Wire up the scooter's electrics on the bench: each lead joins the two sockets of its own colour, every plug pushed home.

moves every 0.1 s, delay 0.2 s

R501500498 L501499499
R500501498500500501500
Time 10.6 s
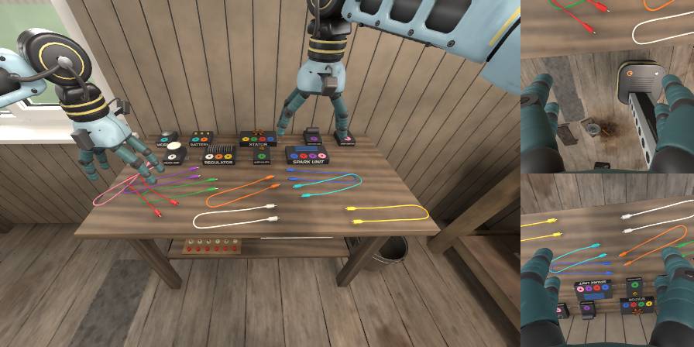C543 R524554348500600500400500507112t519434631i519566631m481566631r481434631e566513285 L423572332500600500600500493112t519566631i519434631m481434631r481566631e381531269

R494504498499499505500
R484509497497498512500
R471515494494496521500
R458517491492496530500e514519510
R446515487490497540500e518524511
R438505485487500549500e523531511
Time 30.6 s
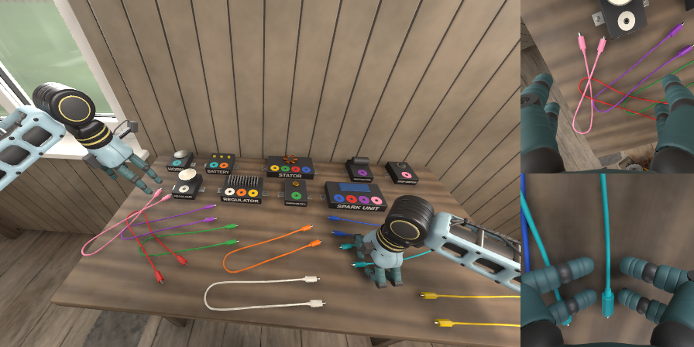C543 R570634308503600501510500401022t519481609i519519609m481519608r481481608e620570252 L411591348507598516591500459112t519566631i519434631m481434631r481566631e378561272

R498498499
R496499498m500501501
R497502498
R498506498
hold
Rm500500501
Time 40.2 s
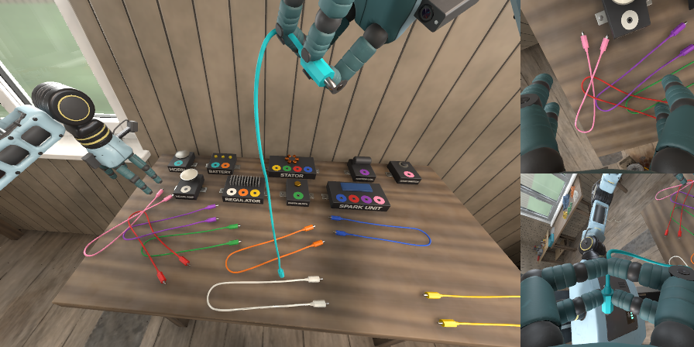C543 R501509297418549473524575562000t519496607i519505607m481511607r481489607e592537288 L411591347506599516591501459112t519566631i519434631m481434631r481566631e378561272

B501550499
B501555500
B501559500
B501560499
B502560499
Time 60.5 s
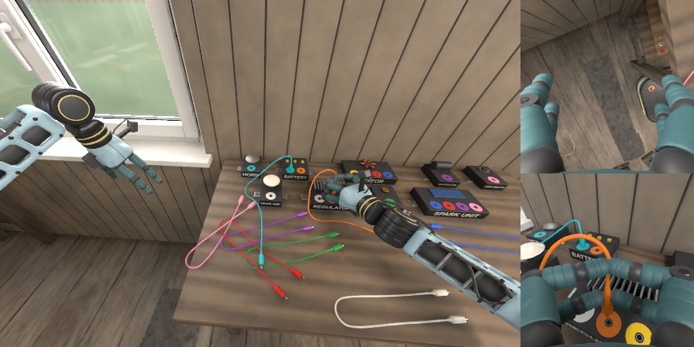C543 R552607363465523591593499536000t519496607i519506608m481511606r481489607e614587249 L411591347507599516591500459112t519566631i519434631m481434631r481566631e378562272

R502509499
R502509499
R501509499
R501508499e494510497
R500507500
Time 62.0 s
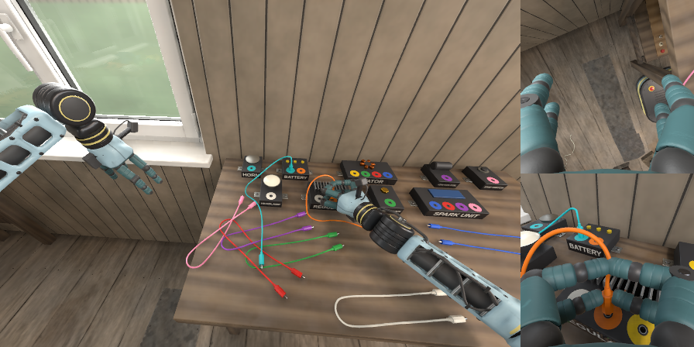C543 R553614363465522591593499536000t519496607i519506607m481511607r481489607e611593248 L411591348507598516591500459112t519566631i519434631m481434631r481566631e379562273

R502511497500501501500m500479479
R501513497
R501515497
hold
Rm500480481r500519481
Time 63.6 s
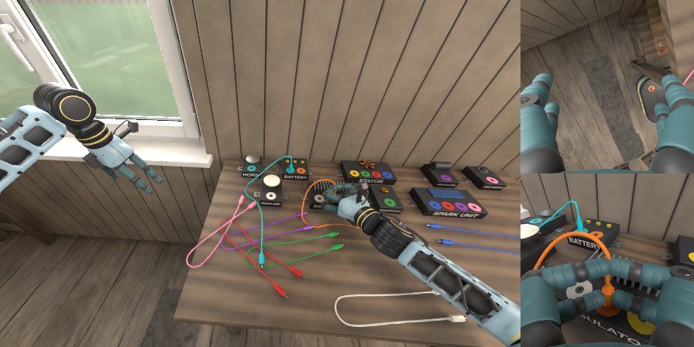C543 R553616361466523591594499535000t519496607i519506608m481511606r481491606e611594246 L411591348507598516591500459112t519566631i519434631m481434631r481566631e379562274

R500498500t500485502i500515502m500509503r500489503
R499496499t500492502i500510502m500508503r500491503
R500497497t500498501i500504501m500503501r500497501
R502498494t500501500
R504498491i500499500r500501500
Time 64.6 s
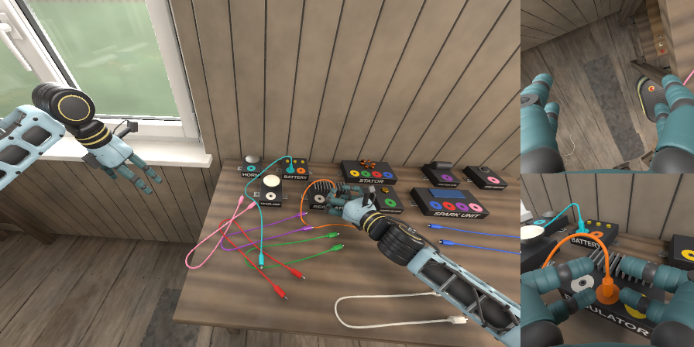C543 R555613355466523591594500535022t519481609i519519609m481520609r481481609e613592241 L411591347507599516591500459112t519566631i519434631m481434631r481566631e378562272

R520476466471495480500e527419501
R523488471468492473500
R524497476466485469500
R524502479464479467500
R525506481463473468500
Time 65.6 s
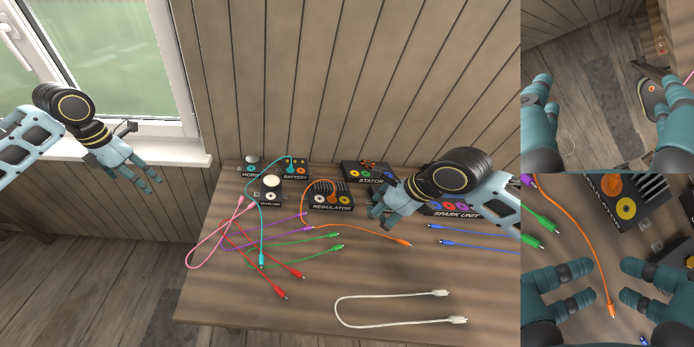C543 R576609334487596526557486581022t519481609i519519609m481520609r481481609e620570251 L411591347507599516591500459112t519566631i519434631m481434631r481566631e378562272

R521536488490479494500
R514533492
R508521496499496499500
R503511498
hold
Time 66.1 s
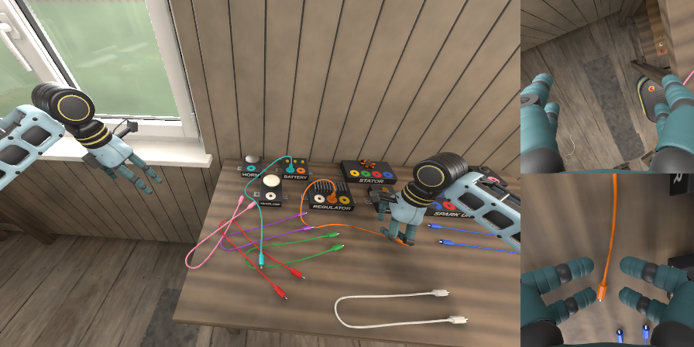C543 R585623328496600501526500597022t519481609i519519609m481520609r481481609e618572257 L411591347507598516591500459112t519566631i519434631m481434631r481566631e378561272

R500501499
hold
hold
R505499497500506500500
R510499495500511499500
R515499492500514499500
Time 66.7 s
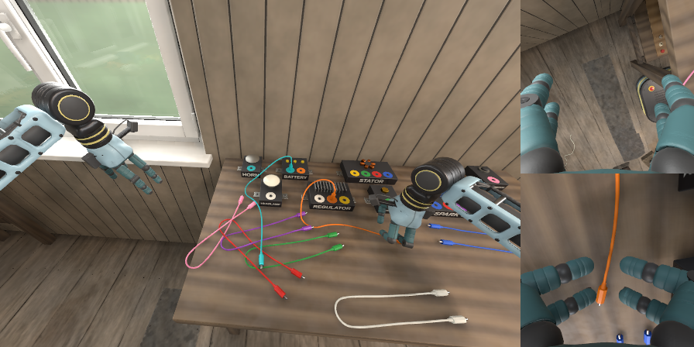C543 R586625328496600501525500597022t519481609i519519609m481520609r481481609e618573257 L411591347507599516591500459112t519566631i519434631m481434631r481566631e378561272

R516499491500513500500
R511499493
R506499496500504500500
hold
hold
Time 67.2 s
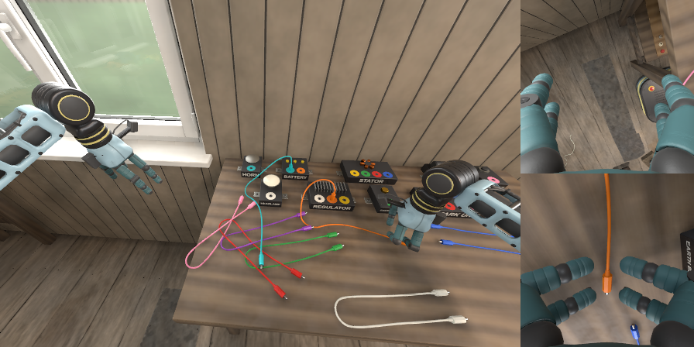C543 R591624326497600501541500591022t519481609i519519609m481520609r481481609e620571253 L411591347507598516591500459112t519566631i519434631m481434631r481566631e378561272

hold
R500504499
R500508499500501500500
R500515500500502500500
R500518500500503500500
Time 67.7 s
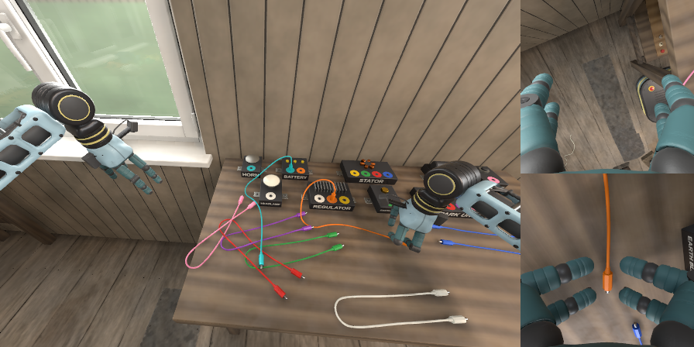C543 R592625325497600501542500591022t519481609i519519609m481520609r481481609e620571252 L411591347507598516591500459112t519566631i519434631m481434631r481566631e378561272

R500520500
R500519499
R500515499
R500510499
R500506499
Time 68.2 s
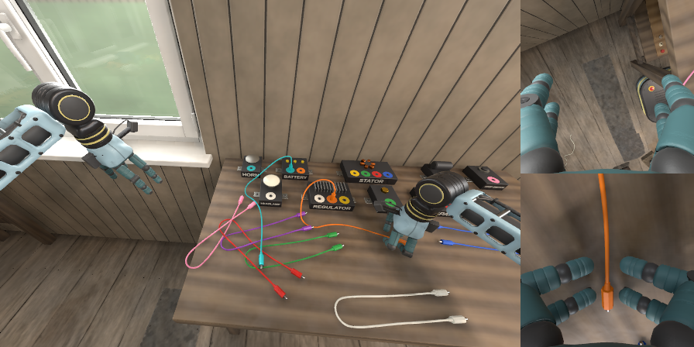C543 R592633325497600501544501590022t519481609i519519609m481520609r481481609e619573253 L411591347507599516591500459112t519566631i519434631m481434631r481566631e378562272

hold
Rm500500501
hold
Rm500500502r500500502
hold
Rt500505500i500495500m500496501r500504501
hold
Rm500496501
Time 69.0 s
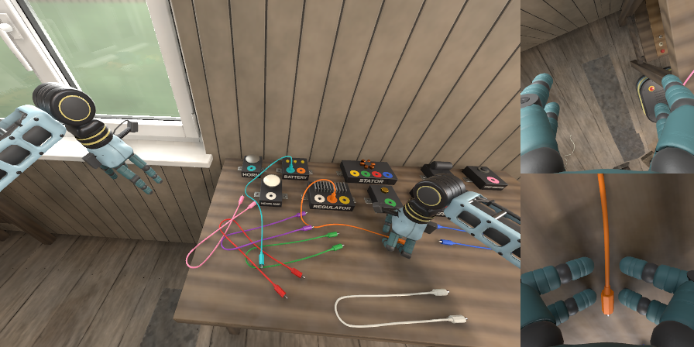C543 R592634326498600501544500590022t519481609i519519609m481519608r481481608e619574253 L411591348507598516591500459112t519566631i519434631m481434631r481566631e379562273

Rt500504501i500496501m500497502r500503502
Rt500504501i500496501m500497502r500503502
Rt500504501i500496501m500497502r500503502
Rt500505500i500495500m500501501r500499501
Rt500505500i500495500m500502501r500498501
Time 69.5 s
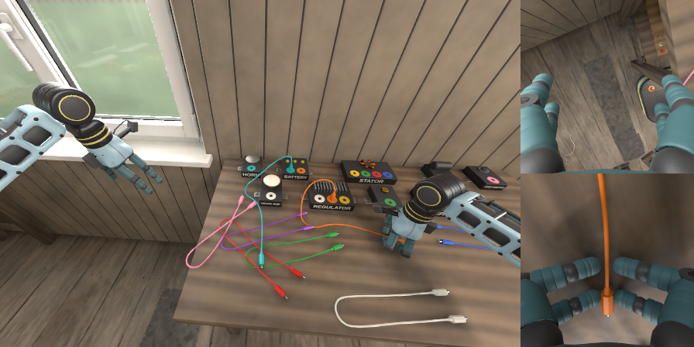C543 R592634326498600501544500590009t519488609i519512609m481514608r481486608e619574253 L411591348507598516591500459112t519566631i519434631m481434631r481566631e379562273

Rt500505500i500495500
Rt500505501i500495501
Rt500501500i500499500
Rt500506495i500490493m500490495r500510495
Rt500512488i500481482m500481485r500519485
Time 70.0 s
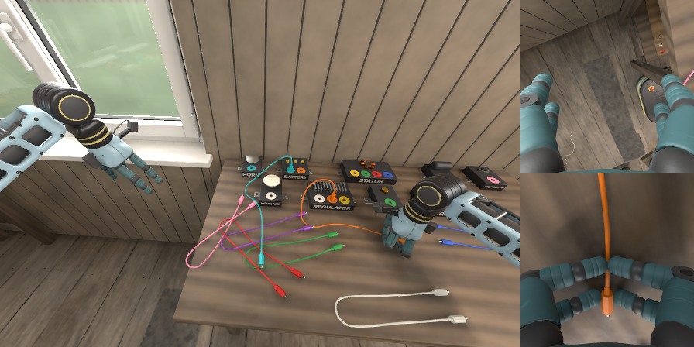C543 R592634326497600502544500590000t519494609i519508609m481514608r481486608e619574253 L411591348507598516591500459112t519566631i519434631m481434631r481566631e379562273

Rt500516484i500477474m500477478r500523478
hold
Rt500514487i500479477m500479480r500521480
hold
hold
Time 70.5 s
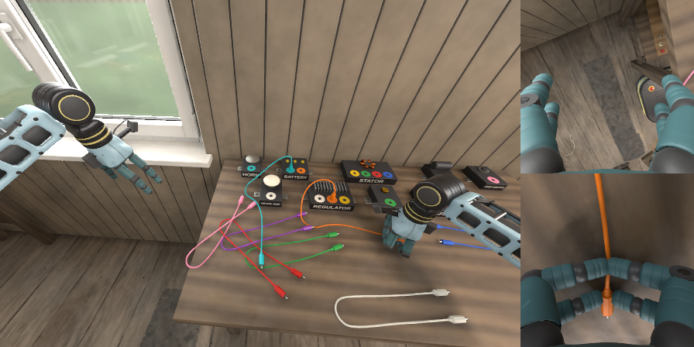C543 R592634326497600501545500590000t519496607i519506607m481511606r481489606e619574253 L411591348507598516591500459112t519566631i519434631m481434631r481566631e379562273

R500495499
R500486499
R500471500502501500500
R498458502504504501500
R493446509509508503500
R485440518514511505500
R475446531518514507500
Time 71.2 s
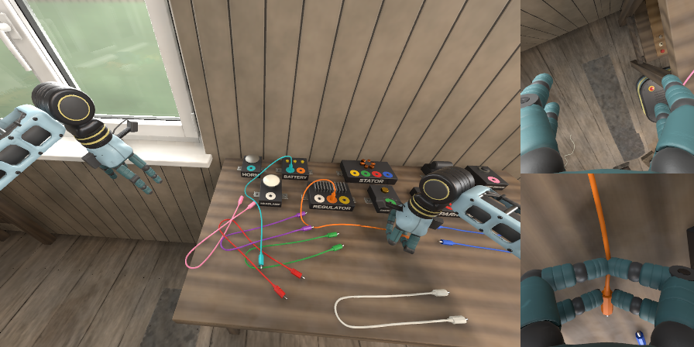C543 R591626326497600503546498589000t519496607i519506607m481511606r481489607e620571252 L411591347507599516591500459112t519566631i519434631m481434631r481566631e378561272

R467458541521515509500e494500517
R462470547523517511500
R460477549524517513500
R459481549525517515500
R459483549525516516500
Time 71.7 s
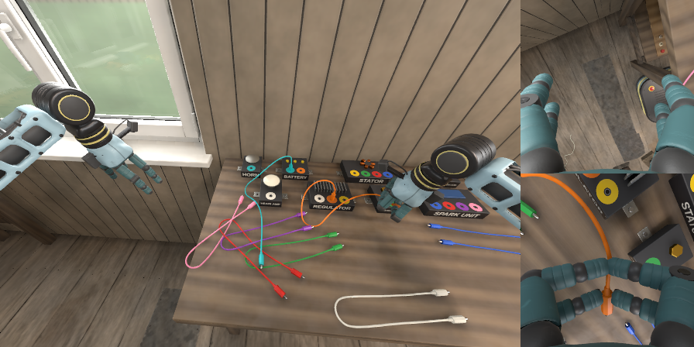C543 R581606340490595530564483575000t519496607i519506607m481511606r481489607e619569256 L411591347507599516591500459112t519566631i519434631m481434631r481566631e378562272

R459483548525516518500
R460483547525515519500
R460483547525513520500
R460484546525512521500
R459486547525510521500
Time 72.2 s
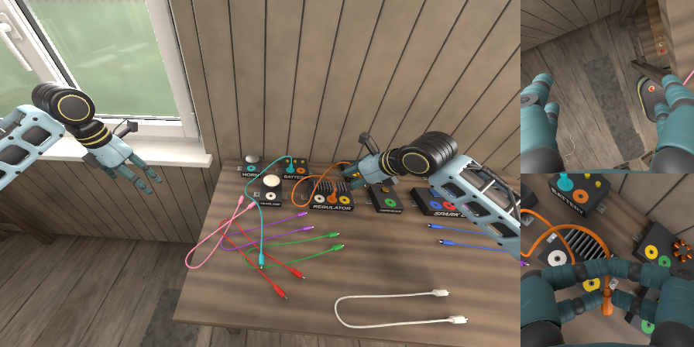C543 R563597363481575564584479549000t519496607i519506607m481511606r481489607e612576265 L411591347507599516591500459112t519566631i519434631m481434631r481566631e378561272

R458490547524509520500
R458502547522507519500e457532520
R460516545520506517500e452534517
R465531538517503513500
R471540529514502508500
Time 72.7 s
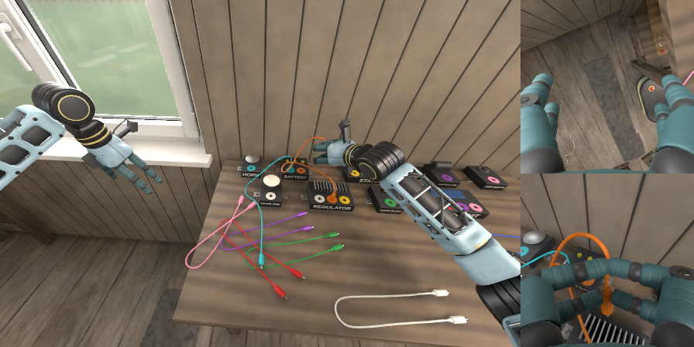C543 R545591384475542587595493530000t519496607i519506607m481511606r481489607e599588274 L411591347507599516591500459112t519566631i519434631m481434631r481566631e378561272

R479539519
R486531511
R493518505502500500500
R498509501
hold
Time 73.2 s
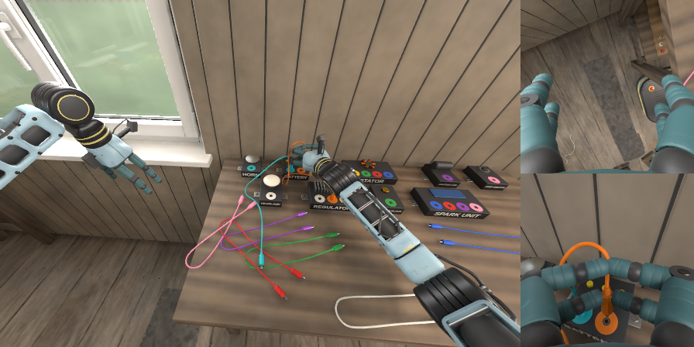C543 R533604397474523594596500527000t519496607i519506607m481511606r481489607e581599277 L411591347507598516591500459112t519566631i519434631m481434631r481566631e379561272

hold
hold
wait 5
R502503499
R502507499
R503509499
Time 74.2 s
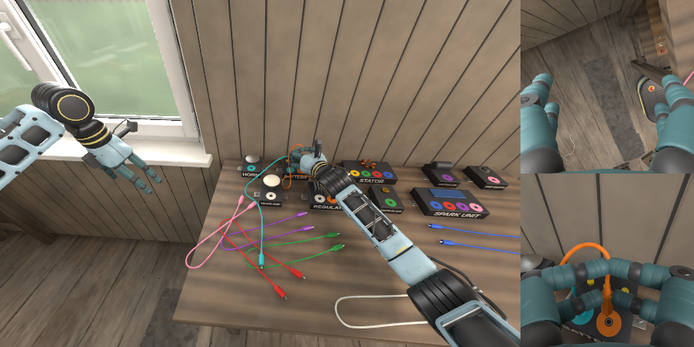C543 R533607398474523594596500527000t519496607i519506607m481511606r481489607e580600277 L411591347507598516591500459112t519566631i519434631m481434631r481566631e378561272

R502510499
R502509499
R501509499
R501507500
R501506500
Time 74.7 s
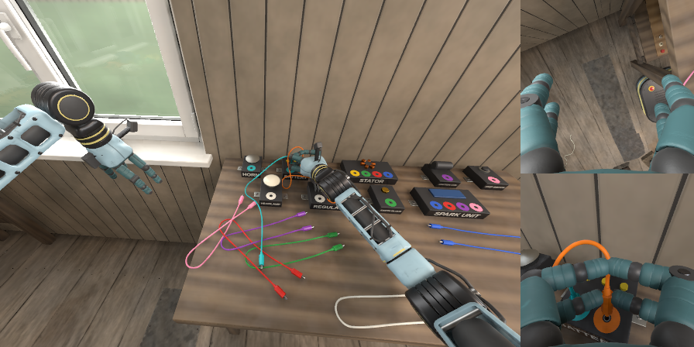C543 R533610398474523594596500527000t519496607i519506607m481511606r481489607e579601276 L411591347507598516591500459112t519566631i519434631m481434631r481566631e378561272

R501505500
R501505500
R501504499
R501505498
R502507496
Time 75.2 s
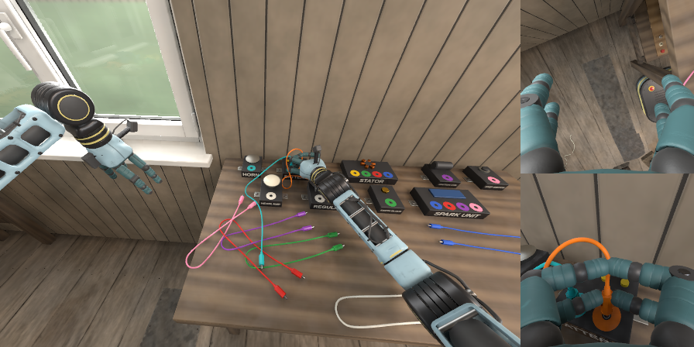C543 R533613398474522594596500527000t519496607i519506607m481510606r481489607e578602276 L411591347507598516591500459112t519566631i519434631m481434631r481566631e379561272

R502509495
R503511494
R503512494
R503513495
R503512496
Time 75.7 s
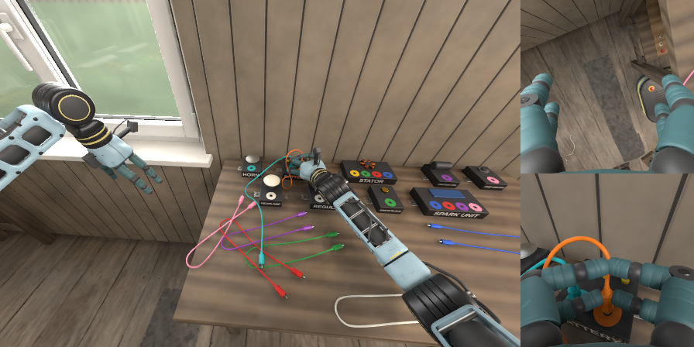C543 R533614398474522594596500527000t519496607i519506607m481510606r481489607e578603276 L411591348507598516591500459112t519566631i519434631m481434631r481566631e379562273

R502513496
R502514497
R502515498i500479477
hold
hold
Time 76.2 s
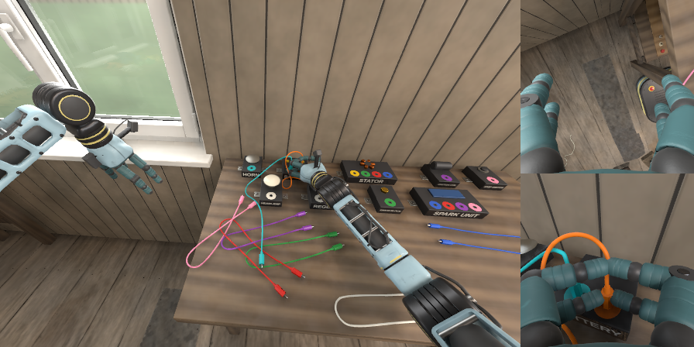C543 R534615397473522594596500527000t519496607i519505607m481510606r481490607e578604275 L411591348507598516591500459112t519566631i519434631m481434631r481566631e379562273

hold
R502508499t500512489i500481480m500481483r500518483 L504503496500499500500t500488500i500512500m500512500r500488500
R502504499500500500500t500502496i500492492m500490493r500509493 L507506490501498499500
R502501499t500490501i500508500m500503501r500496501e504499499 L510509482503492495500t500489500i500511500m500511500r500489500
R502499499t500486503i500514502m500509503r500491503 L512511475506486490500t500489499i500510499m500510499r500490499
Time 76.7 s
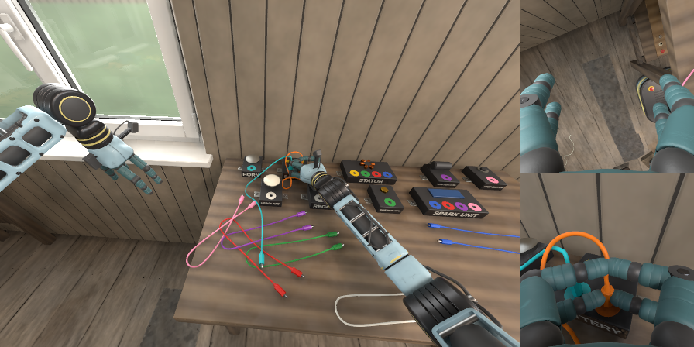C543 R534616397473523594596500527000t519496607i519505607m481510606r481490606e578604275 L412592347507598516591500459105t519560632i519439632m481439632r481561632e379562273

R501498499t500485503i500515502m500510503r500490503 L514513469507479484500t500489499i500511500m500511500r500489500
Rt500491502i500512502m500509503r500491503 L515515465507475482500t500489494i500511496m500511496r500489496
R501496496t500497500i500504501m500504501r500496501 L516516461504476484500t500486486i500512489m500512489r500488489
R502498493t500501500m500501500r500499500 L516517461501481489500t500484483i500515484m500515484r500485484
R504498490i500499500m500499500r500501500 L515515468499489494500t500487486i500515484m500515484r500485484
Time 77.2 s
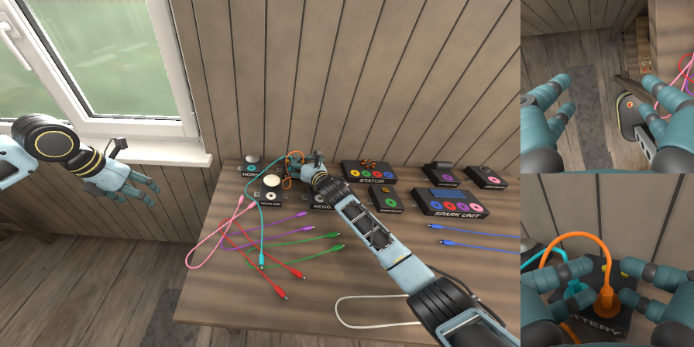C543 R534615396473523594596500528024t519480609i519520609m481520609r481480609e580603274 L417597335518594528598486483071t519542628i519456630m481456630r481544630e372555255

R505496487 L512512477499495497500t500491490i500512487m500512487r500488487
R506487481 L507507486t500492494i500509491m500509491r500491491
R507474475500500500500r500501500 Lt500492497i500508495m500508495r500492495
R509456469495500499500 Lt500497499i500508497m500508497r500492497
R513443465488500497500e540471500 Lt500496500i500503499m500503499r500497499
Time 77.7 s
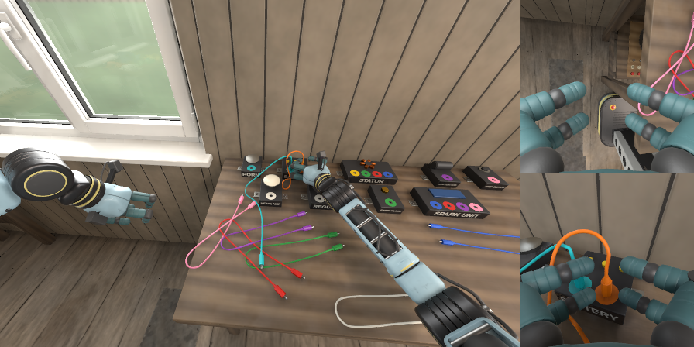C543 R535612390474522594596500527023t519481609i519520609m481519609r481480609e582604271 L422603325521593531598479497034t519524610i519474611m481474611r481526611e371546243

R521443461479500495500 Lt500499500i500501499m500501499r500499499
R531454458473499493500 Lt500495498i500505497m500505497r500495497
R542473456468499491500 L501500499t500499500i500501500m500501500r500499500
R549488456466499490500 Lt500497498i500506497m500506497r500494497
R554497457464499490500 Lt500501501i500500501m500500501r500500501
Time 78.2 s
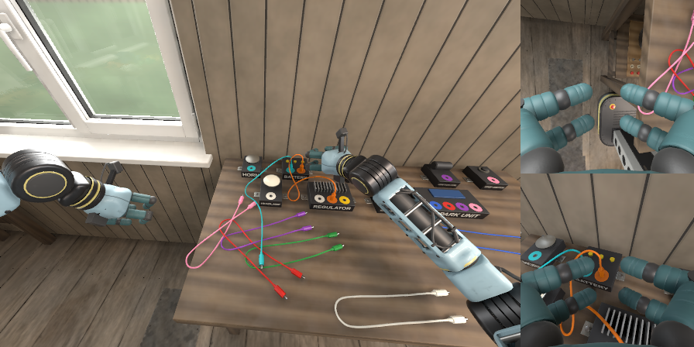C543 R544592375476546586596500527023t519481609i519520609m481519609r481481609e598594269 L422603325521593531598479496022t519518608i519480608m481480608r481520608e371545242

R556502457463499490500
R558503457463499491500
R559505455464500491500
R561504453466500491500
R562504452470500492500e515478489
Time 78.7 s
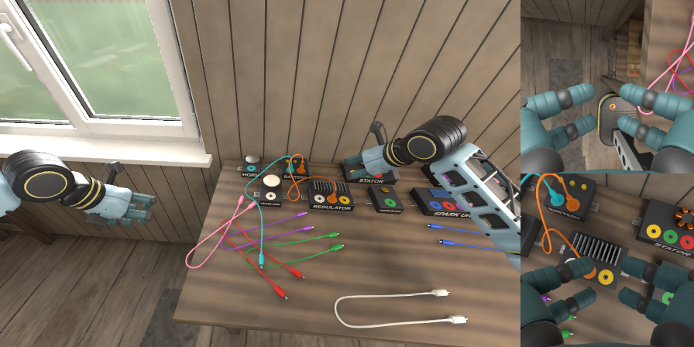C543 R568593356486585551596500527023t519481609i519520609m481519609r481481609e609579268 L422603325521593531598479496021t519519609i519481609m481481609r481519609e371546243

R561502453477500494500
R557501457485500496500
R545500465492500498500
R532500475
R518500486
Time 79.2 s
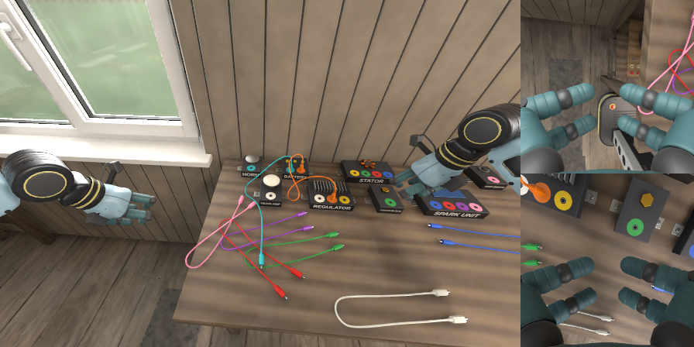C543 R593595337494598519596500528023t519481609i519520609m481519609r481481609e617570260 L422603325521593531598479496021t519519609i519481609m481481609r481519609e371545242

hold
hold
hold
hold
hold
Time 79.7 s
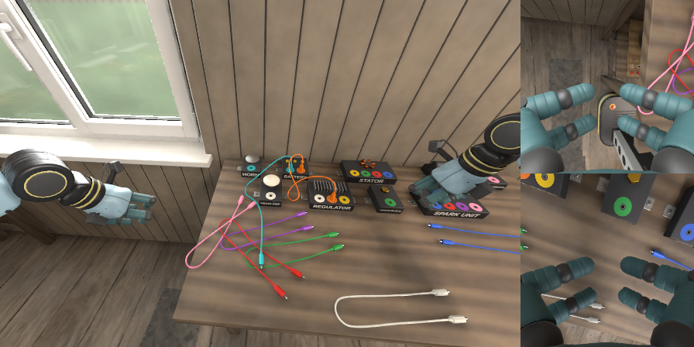C543 R600595332495598517596500528023t519481609i519520609m481519609r481481609e620568253 L422603325521593531598479496021t519519609i519481609m481481609r481519609e371546243

hold
L500499499
R499500499 L500499498
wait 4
B500497500
B500490500
B499479500
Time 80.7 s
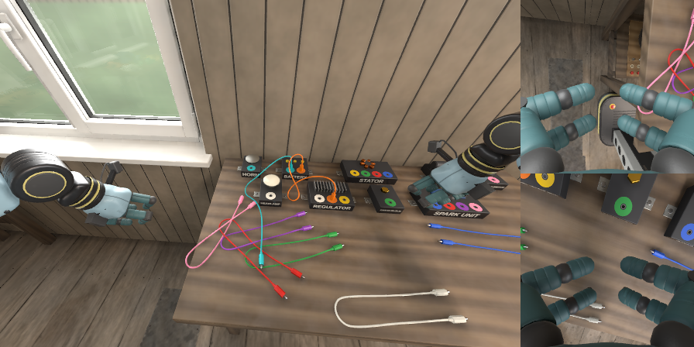C543 R599595332495598517596500528023t519481609i519520609m481519609r481481609e620568254 L422603324521593531598479496021t519519609i519481609m481481609r481519609e371545242

B499467500
B499457500
R504501498 B499449500
B499443500
B499439500
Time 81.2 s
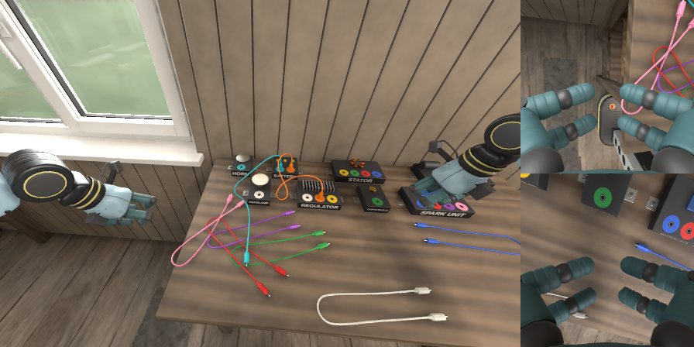C543 R600595332495598517596500527023t519481609i519520609m481519609r481481609e621568253 L423603324521593531598479496021t519519609i519481609m481481609r481519609e372545243

B499437500
B498436500
B498438500
B499442500
B499448500
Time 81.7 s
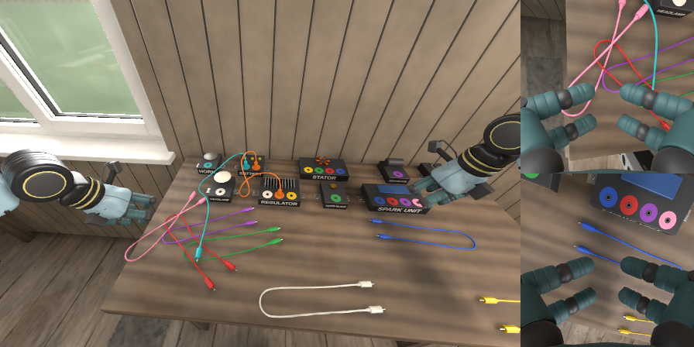C543 R599595332495598517596500528023t519481609i519520609m481519609r481481609e620568253 L422603324521593531598479496021t519519609i519481609m481481609r481519609e371545242

B499456500
B499465500
B500475500
B500486501
hold
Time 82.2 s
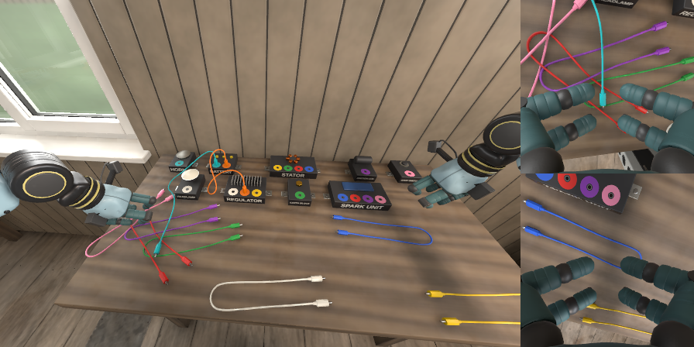C543 R599595332494598517596501528023t519481609i519520609m481519609r481481609e619568254 L422602324521593531598479496021t519519609i519481609m481481609r481519609e369545242

hold
hold
hold
hold
hold
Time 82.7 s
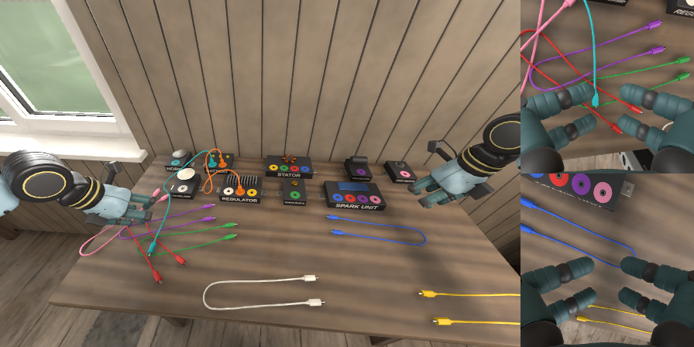C543 R599595332495598517596500528023t519481609i519520609m481519609r481481609e621568254 L422603324521593531598479496021t519519609i519481609m481481609r481519609e371545242

hold
hold
L499510499496500503500
L499521499491500507500
L499538500483500514500
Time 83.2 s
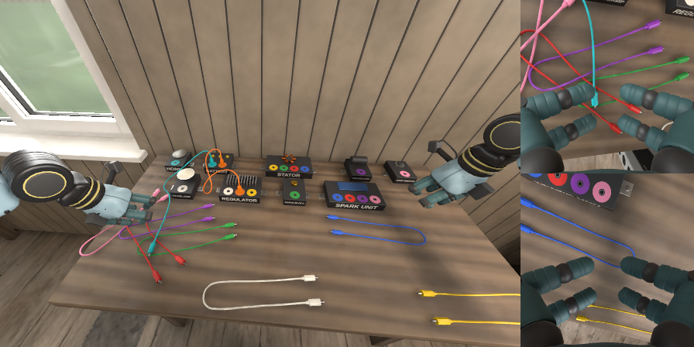C543 R599595332495598517596500528023t519481609i519520609m481519609r481481609e620568254 L422603324521593531598479496021t519519609i519481609m481481609r481519609e371545242

L497549501477500518500
L498549500481500516500
L499539499488499510500
L499523498
L499510498499500502500
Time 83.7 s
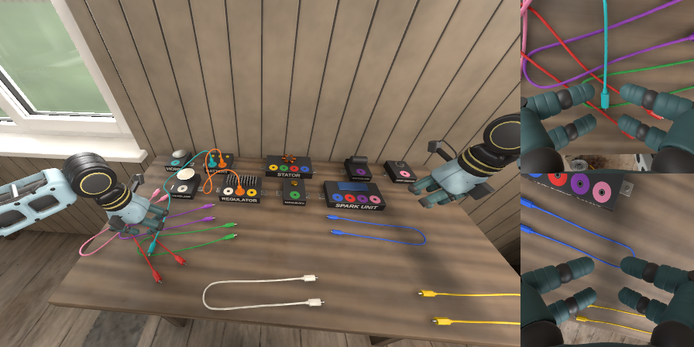C543 R599595332495598517596500528023t519481609i519520609m481519609r481481609e620568253 L421618324505600508600496499021t519519609i519481609m481481609r481519609e373561258

hold
hold
L500500499
hold
L500501498501500500500
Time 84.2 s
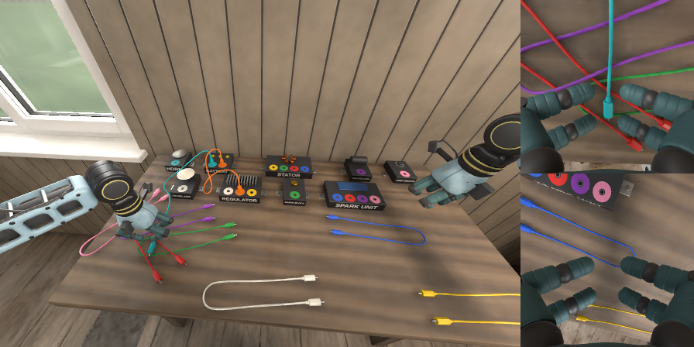C543 R599595332495598517596500528023t519481609i519520609m481519609r481481609e620568253 L421624324500600504600500499021t519519609i519481609m481481609r481519609e374564261

L500504498503499500500
L501509499505499500500
L501514499507499500500
L501518498507499500500
L500519498506499500500
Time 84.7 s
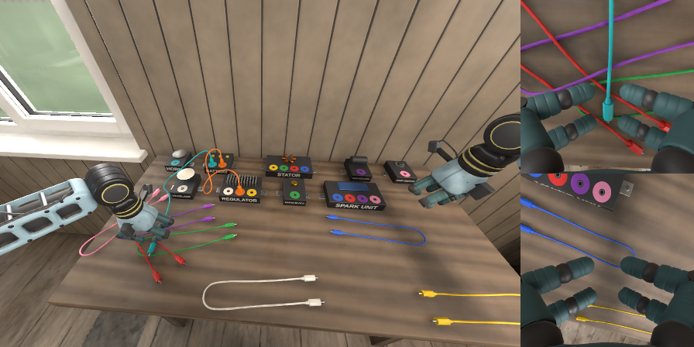C543 R599595332495598517596500528023t519481609i519520609m481519609r481481609e620568253 L421626324500600506600500500021t519519609i519481609m481481609r481519609e374564260

L500517499504500500500
L500513499
L500508499
Lr500501502
hold
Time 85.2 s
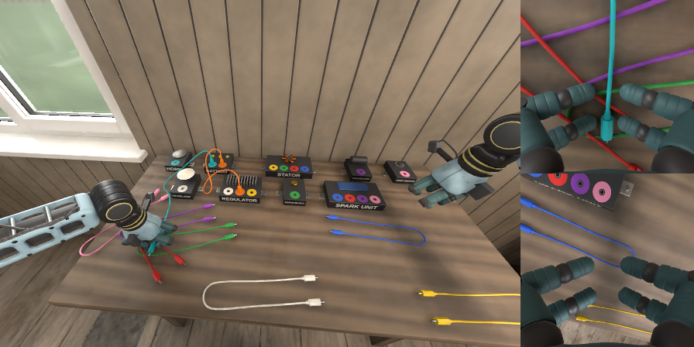C543 R599595332495598517596500528023t519481609i519520609m481519609r481481609e620568254 L421633324500599514600500501021t519519609i519481609m481481608r481518608e373564259

Lm500499502
Li500499501r500502503
Lr500502504
Lt500495500i500504501m500503502r500497503
hold
Lt500495500m500504501r500502502
